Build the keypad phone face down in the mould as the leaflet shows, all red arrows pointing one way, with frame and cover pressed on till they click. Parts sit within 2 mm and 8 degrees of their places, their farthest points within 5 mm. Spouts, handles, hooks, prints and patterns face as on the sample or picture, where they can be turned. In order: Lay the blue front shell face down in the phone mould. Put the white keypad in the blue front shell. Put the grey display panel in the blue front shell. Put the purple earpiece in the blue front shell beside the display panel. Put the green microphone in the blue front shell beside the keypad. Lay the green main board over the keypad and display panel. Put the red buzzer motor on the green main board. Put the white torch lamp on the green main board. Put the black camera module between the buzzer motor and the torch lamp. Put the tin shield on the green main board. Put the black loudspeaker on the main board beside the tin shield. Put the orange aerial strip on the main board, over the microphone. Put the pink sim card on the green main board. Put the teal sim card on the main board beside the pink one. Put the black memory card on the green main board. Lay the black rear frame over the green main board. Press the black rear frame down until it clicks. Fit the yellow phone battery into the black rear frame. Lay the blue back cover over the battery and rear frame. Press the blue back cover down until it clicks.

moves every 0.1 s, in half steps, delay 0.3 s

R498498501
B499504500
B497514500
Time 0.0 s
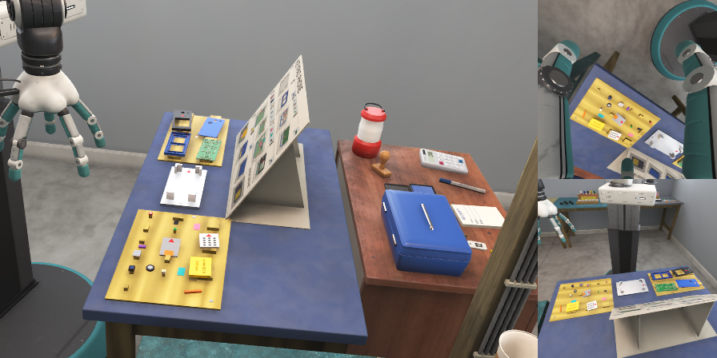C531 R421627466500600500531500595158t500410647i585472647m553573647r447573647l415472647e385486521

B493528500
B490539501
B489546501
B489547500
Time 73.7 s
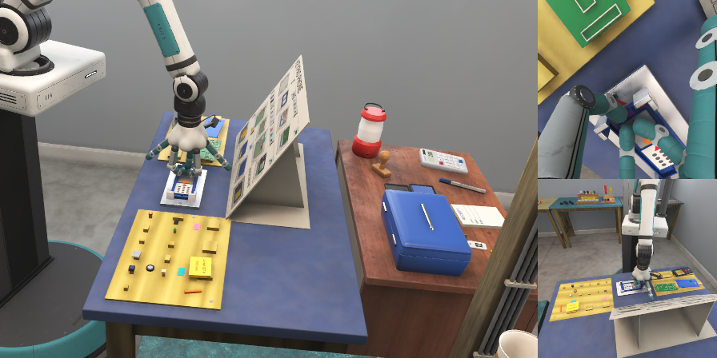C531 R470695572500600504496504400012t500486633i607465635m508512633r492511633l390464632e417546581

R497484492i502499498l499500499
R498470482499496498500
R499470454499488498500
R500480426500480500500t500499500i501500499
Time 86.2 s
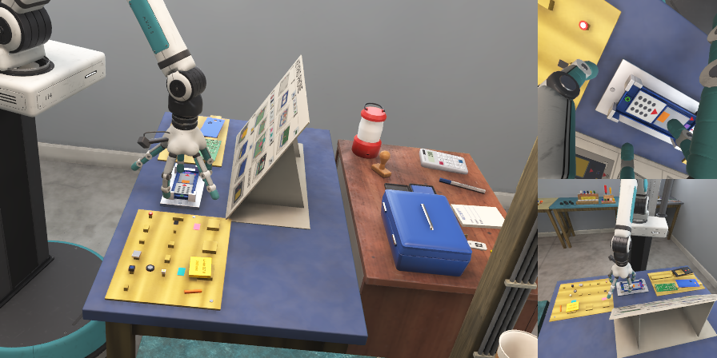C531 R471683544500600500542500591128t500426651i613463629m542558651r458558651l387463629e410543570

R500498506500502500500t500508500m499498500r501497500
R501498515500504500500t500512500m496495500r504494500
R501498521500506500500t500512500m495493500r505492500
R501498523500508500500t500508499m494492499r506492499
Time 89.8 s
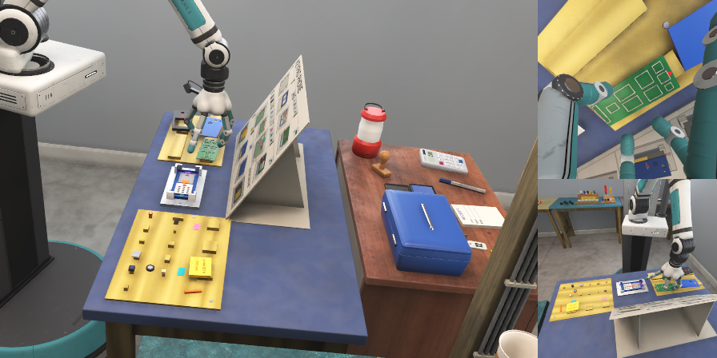C531 R482685607500600500600500493063t500460646i613463629m523532646r477532646l388464630e417545599

hold
R497500499500502500500
hold
hold
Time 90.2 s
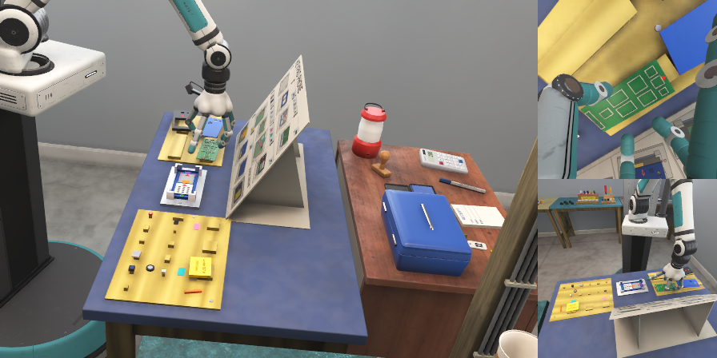C531 R483687609500600500600500493063t500460646i613463629m523532646r477532646l388464630e418546600

R497510499
R499522498
R499524498
R499520498
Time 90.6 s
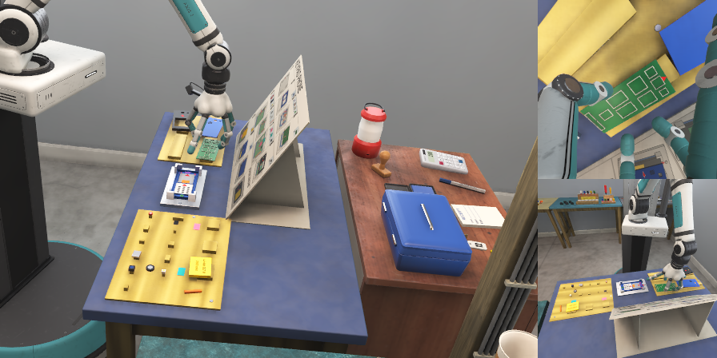C531 R483687609500600500600500492063t500460646i613463629m523532646r477532646l388464630e418546600

R497510499
hold
hold
hold
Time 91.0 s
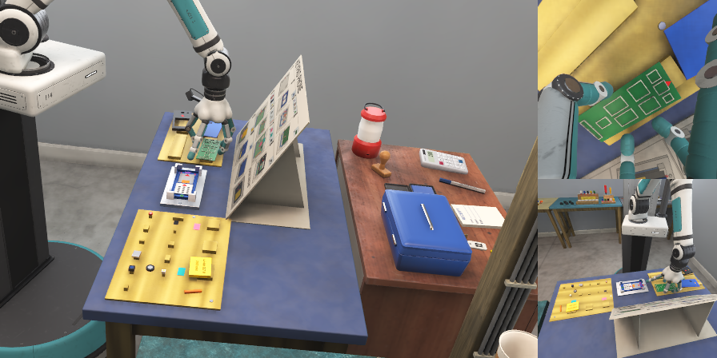C531 R483692609500600500600500492063t500460646i613463629m523532646r477532646l388464630e422549600

Rt500501500m499499500r501499500l499500499
Rt500504500m497496500r503496500
Rt500508500m495493500r505493500
Rt500510500m496495500r503496500
Rt500504500m497496500r503496500
Rt500501500m499499500r501499500
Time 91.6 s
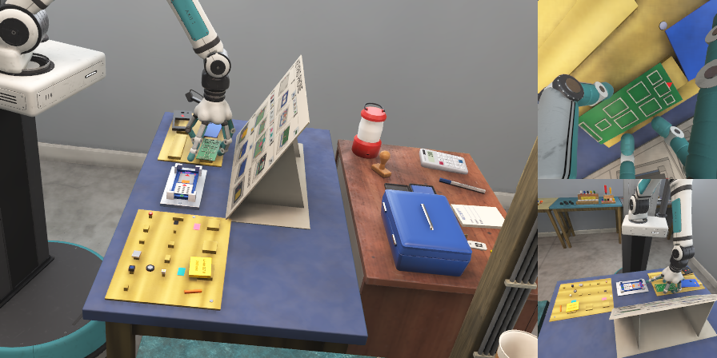C531 R483692609500600500600500492060t500462646i613463629m523531646r478531646l389464631e422549600

Rt500505498i499501501m497495498r503495498l499500499
Rt500511496i496502504m494491496r506491496l502500501
Rt500514494i493502506m492489495r508489495l505501504
Rl506502505
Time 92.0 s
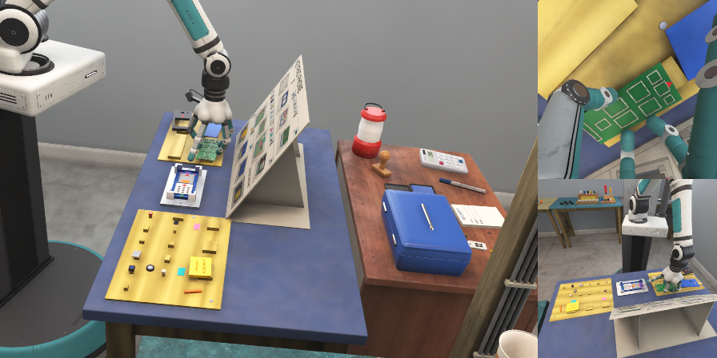C531 R483692609500600500600500492048t500468646i613463629m519526647r481526647l390464631e421549600

Ri494502505l504502503
Ri494502505l503501502
Ri494502505
Ri494502504
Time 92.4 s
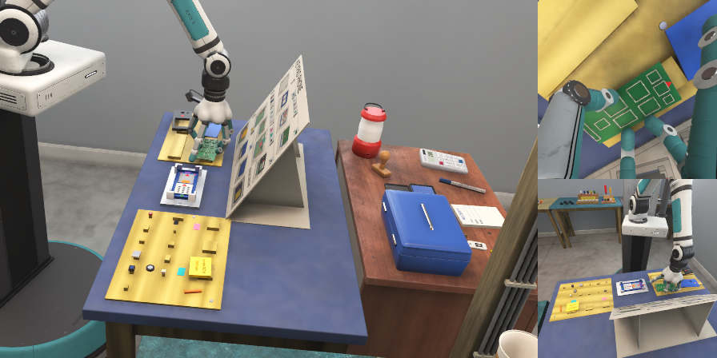C531 R483692609500600500600500492043t500470646i606465635m517524646r483524646l398467639e422549600

R497496499i497501502l498499499
R497490497
R498478494i497501502
R495466487
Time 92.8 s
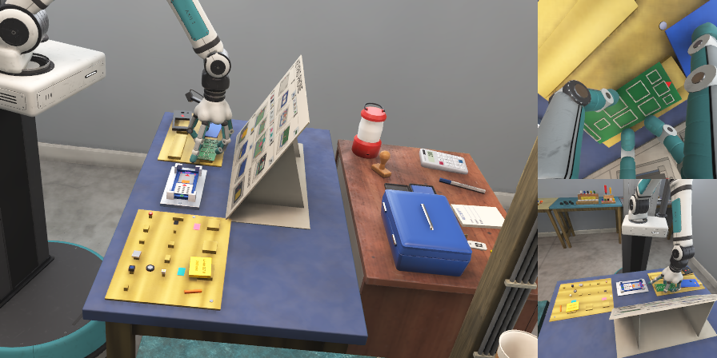C531 R483692609500600500600500492043t500470646i599468640m517524646r483524646l403468642e421549600

R490466459
R484472429500498500500
R480484412500496500500
R478492404500494500500
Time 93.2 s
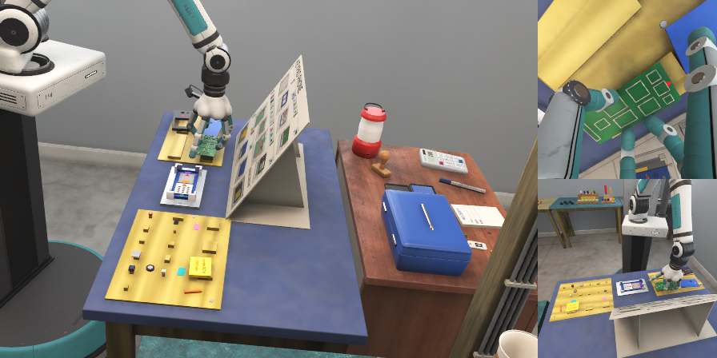C531 R482687605500600500600500492043t500470646i597469642m517524646r483524646l401467640e418545598

R479498402501494502500
R479498403501496502500
R479498403498496501500
R479498408498494501500
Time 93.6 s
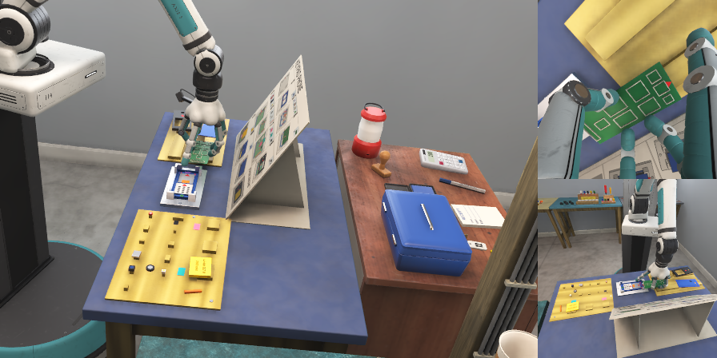C531 R478685585499600500600501496043t500470646i596469642m517524646r483524646l400467640e415543588

R481498420
R485500433498498501500
R488506453
R492510471
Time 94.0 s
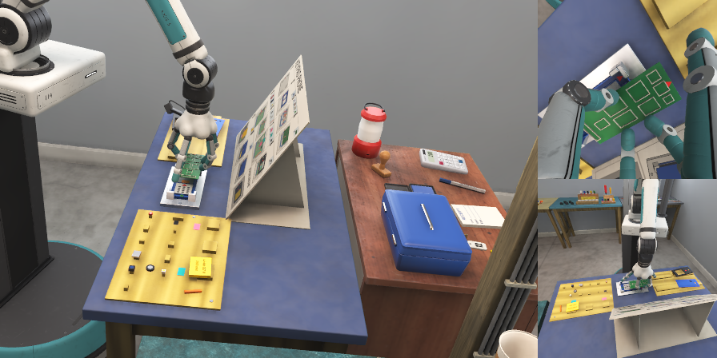C531 R474685565499600500600501499043t500470646i596469642m517524646r483524646l400467640e413542580

R495508487
hold
hold
hold
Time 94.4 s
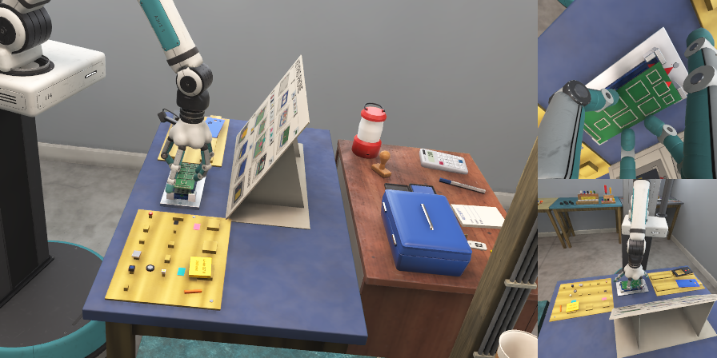C531 R472686558498600500600502499043t500470646i596469642m517524646r483524646l400467640e413543577

R497500499
R497504499
R497508499501498497500
R497512499
R497514499500500500500
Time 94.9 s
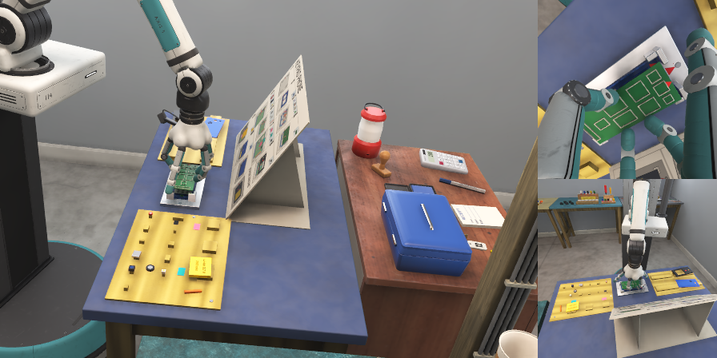C531 R472687558499600499600501499043t500470646i596469642m517524646r483524646l400467640e414544576

R497514499
hold
hold
hold
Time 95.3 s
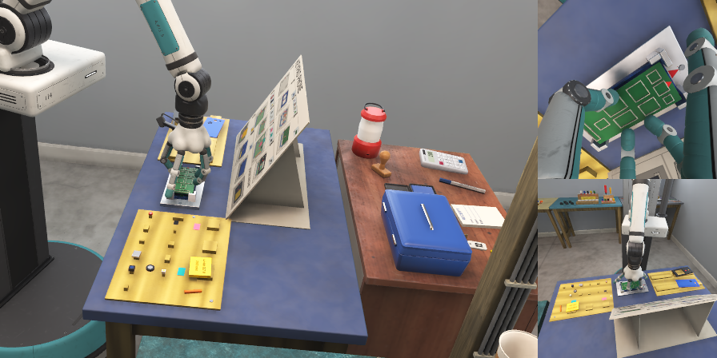C531 R472690558499600500600501500043t500470646i596469642m517524646r483524646l400467640e415545576

R497500499
hold
hold
hold
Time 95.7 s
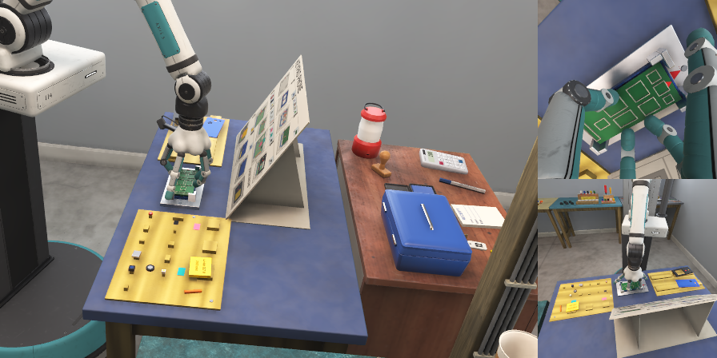C531 R472691558499600500600501500043t500470646i596469642m517524646r483524646l400467640e416545576

Rt500512495i502500499m494491496r505491496l499500499
Rt500505498i508498495m498496498r502497498l494498495
Rt500497500i512496491m503502500r497503500l492498494
Rt500494501i509497493m504505501r496505501l490497492
Rt500493501i506498495m505505501r495505501l491497492
Rt500496501i505498495m503503501
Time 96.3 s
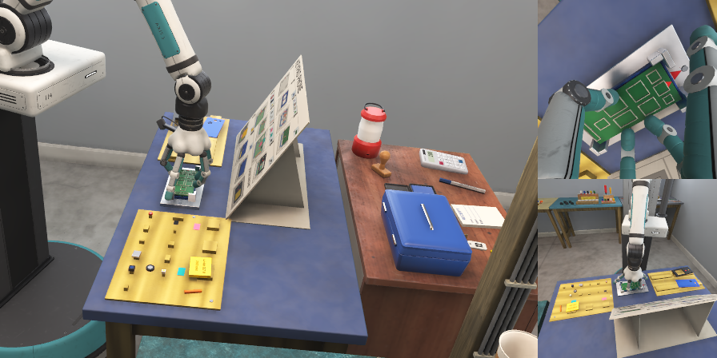C531 R472691558499600500600501500044t500470646i603467638m517525646r483525645l396466637e416546576

Ri505498495m501501500r499501500
hold
hold
hold
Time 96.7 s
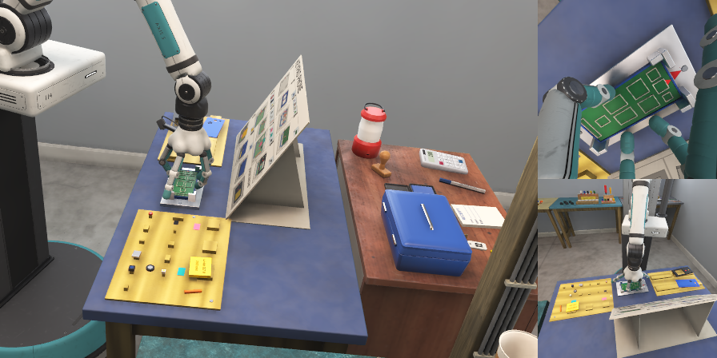C531 R472691558499600500600501500056t500464647i609465632m521529647r479529646l388463630e416545576

R498486501
R498472501
R497464499501500497500
R497464499
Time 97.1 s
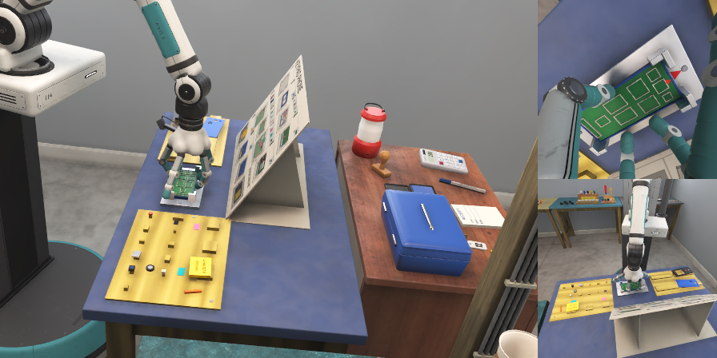C531 R472691558499600500600501500056t500464647i612464629m521529646r479529646l387463629e416545576

R497476499
hold
hold
R497498499
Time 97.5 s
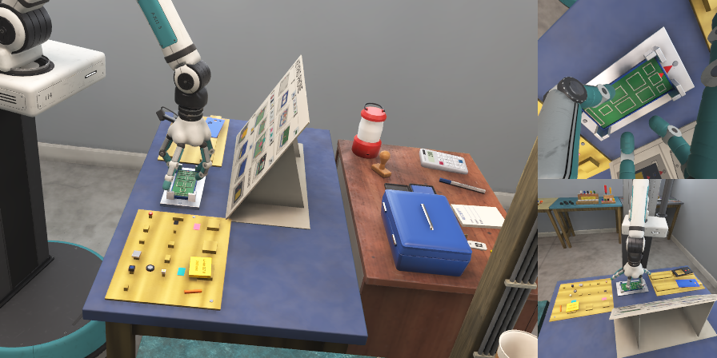C531 R472683558500600500600500500056t500464647i612463629m521529646r479529646l387463629e411542577

hold
Rt500493502m504507502r496506502
Rt500475505m515521505r485520505
Rt500460503m524533503r476533503
Rt500460498m524533498r476533498
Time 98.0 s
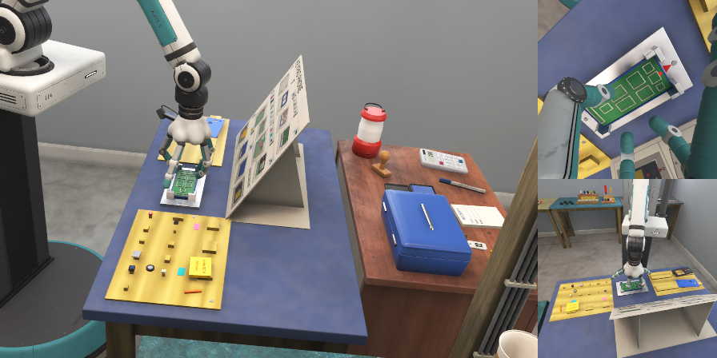C531 R472683558500600500600500500056t500463647i612463629m521529647r479529646l387463629e411542577

Rt500470494m518525495r482525495
Rr490514496
Rt500493498
hold
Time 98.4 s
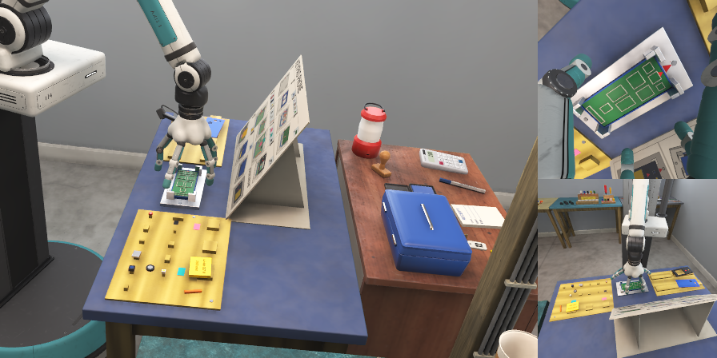C531 R472683558500600500600500500141t500420650i612463629m546563650r454563650l387463629e411542577

Rt500500501
Rt500507500m499499500r501499500
R496498495500502500500t500511500m497496500r503496500
R495498491500504500500t500511500m495493500r505493500
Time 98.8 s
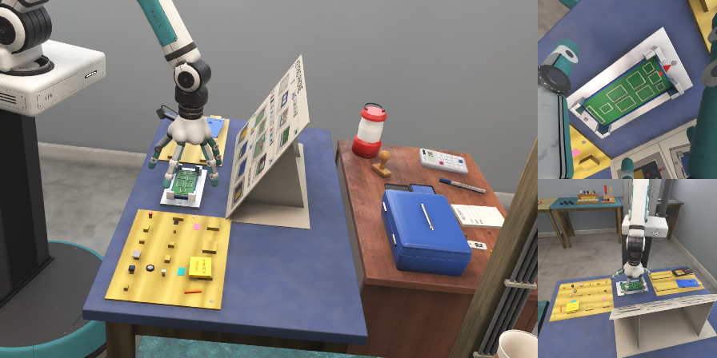C531 R472683558500600500600500500158t500409647i612463629m553572647r447573647l387463629e411542577

R494498489500506500500t500509500m494492500r506492500
R492498490500508500500t500507500m494492500r506492500
R492498488500510500500t500505500m494492500r506492500
R493498486500510500500t500504499m494492499r506492499
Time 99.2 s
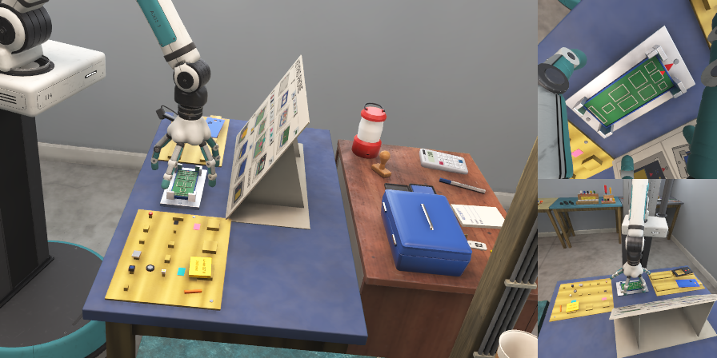C531 R472683557500600500600500497143t500422647i612463629m547565647r453565647l387463629e411542576

R492500484500512500500t500505500m494491500r506492500
R490500484500514500500t500506500m494491500r506491500
R490498482500516500500t500507500m494491500r507491500
R492498482499516498500t500507500m493491500r507491500
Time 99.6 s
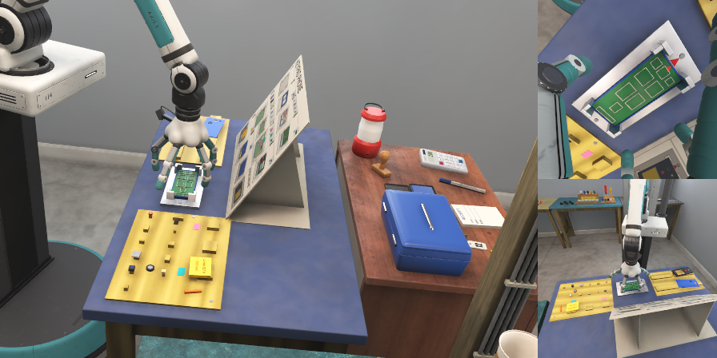C531 R471683555500600500600500491124t500428647i612463629m541556647r459556647l387463629e410541575

R492498482499518498500t500508500m493491500r507491500
R490498484500518500500t500508500m493491500r507491500
R492498484500518500500t500508500m493490499r507490499
R492498484500518500500t500508500m493490495r507490495
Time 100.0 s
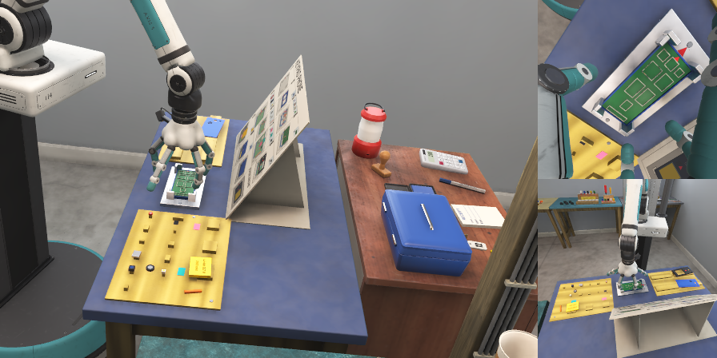C531 R469684551500600500597500477098t500438647i612463629m532544647r468545647l387463629e409541574

R492498484500518500500t500509500m493490491r507490491
R490498484500518500500t500510500m494491489r506491489
R490498484500518500500t500511496m494492491r506492491
R493498486500520500500t500511492m494492495r506492495
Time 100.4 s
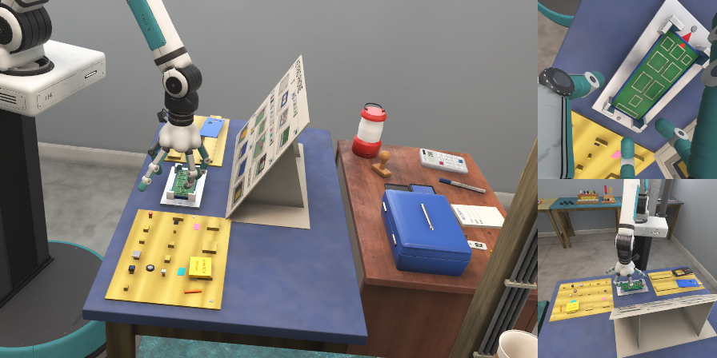C531 R467683547500600500593500464070t500449647i612463629m523532642r477532642l387463629e409541572

R493498486500520500500t500511489m494492498r506491498
R493500486500518500500t500510490m494492499r506492499
R491500486500518500500t500510493m494492499r506492499
R491498486500518500500t500508497m497495499r504495499
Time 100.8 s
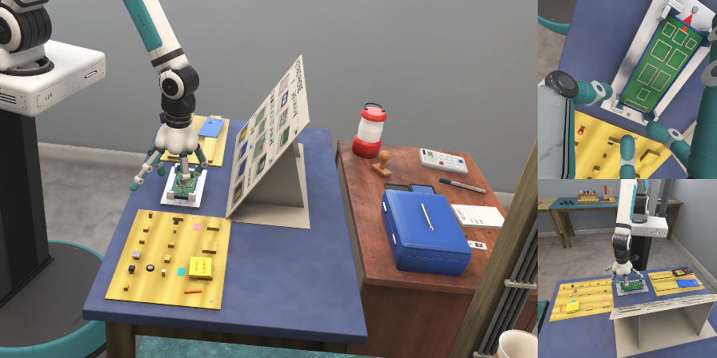C531 R466683544500600500587500451044t500463639i612463629m516522633r484522633l387463629e408541571

R491498486500518500500t500507499m497496499r503495499
R493498486500518500500t500505500m498497500r502497500
R493498486500518500500t500505500
R493498486500518500500t500505500
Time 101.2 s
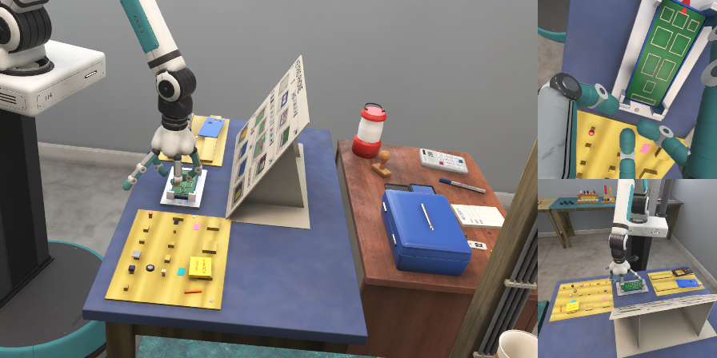C531 R465683541500600500580500440025t500474633i612463629m511514632r490514632l387463629e408541569

R492498488500518500500t500505500
R492498488500518500500t500505500
R491498486500518500500t500501499m499499499r501499499l500500501
R493500486499520498500t500504497i497501503m497496497r503496497l504501503
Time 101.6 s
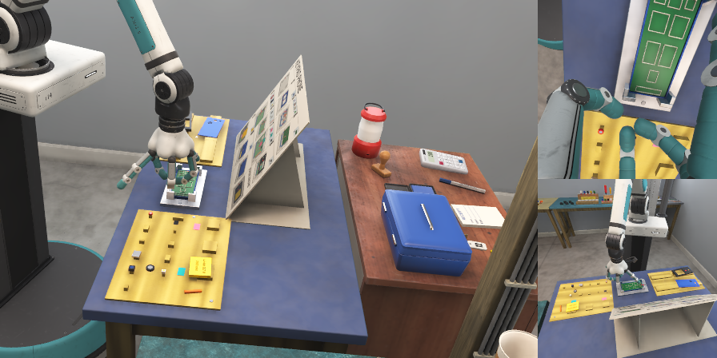C531 R464683538500600500571500429017t500481633i612463629m509512633r491512633l387463629e407541568

R493500486500520500500t500501500i501500500m499500500r501500500l501500501
R491498486500518500500t500504498i498500502m498498498r502498498l501501501
R491498486500518500500t500506496i496501504m497496496r503496496l501501501
R491498486500518500500t500500501i501500499m501501501r499501501l496499496
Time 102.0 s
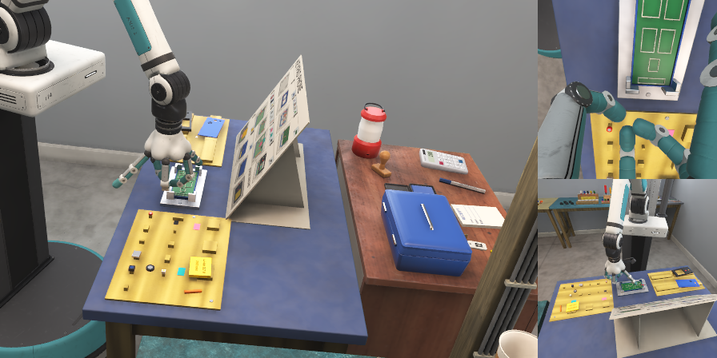C531 R462684536500600500561500421012t500484631i611464630m508510631r492510631l390464631e407541567

R493500486500518500500l496499496
R493500486500518500500l496499496
R490500484498518501500r499502501l496499496
R490500484498518501500
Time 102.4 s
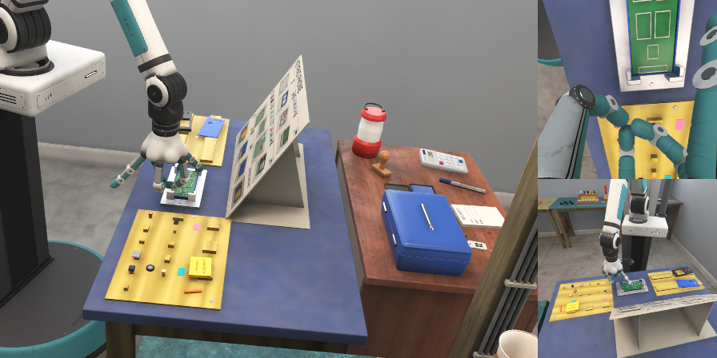C531 R461684532500600501548500412010t500486631i611464631m508510631r492510631l391465633e406542565

R490500484500518500500l496498496
R492500484500518500500
R492502484500518500500
R490502484500516500500l496499497
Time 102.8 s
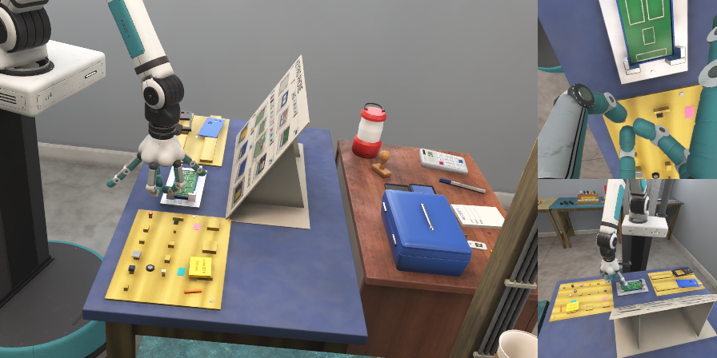C531 R460684530500600500537500407013t500485632i613464629m509511632r491512632l391465633e406542564

R490502484499516498500
R493502486499514498500l499500498
R493504486500512500500
R493506486500512500500
